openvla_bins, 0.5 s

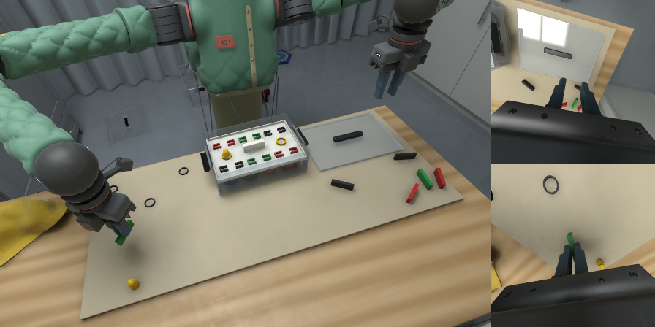R -272 146 588, 8 66 74, 96 14 -23, 7. L 351 -180 669, 7 67 74, 96 -25 13, 28. Camera 587, -8 -66 -74

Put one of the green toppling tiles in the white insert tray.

196 70 128 131 169 175 0 129 128 128 128 128 128 65
